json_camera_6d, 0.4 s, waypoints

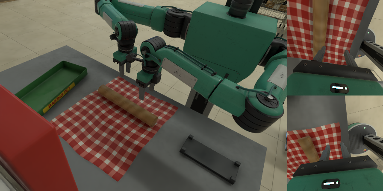R -89 -113 877, -9 72 69, 59 -52 62, 35. L 13 -13 778, -10 73 68, 58 -51 63, 64. Camera 596, 10 -73 -67
{"right": {"position": [-0.089, -0.113, 0.877], "rotation": [-0.799, -0.467, 0.377, 0.593, -0.517, 0.617], "gripper": 0.035}, "left": {"position": [0.013, -0.013, 0.778], "rotation": [-0.808, -0.457, 0.371, 0.580, -0.510, 0.635], "gripper": 0.064}}

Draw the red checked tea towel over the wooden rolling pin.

{"right": {"position": [-0.083, -0.083, 0.894], "rotation": [-0.800, -0.466, 0.378, 0.593, -0.518, 0.617], "gripper": 0.035}, "left": {"position": [0.071, 0.000, 0.813], "rotation": [-0.810, -0.452, 0.374, 0.581, -0.523, 0.624], "gripper": 0.064}}
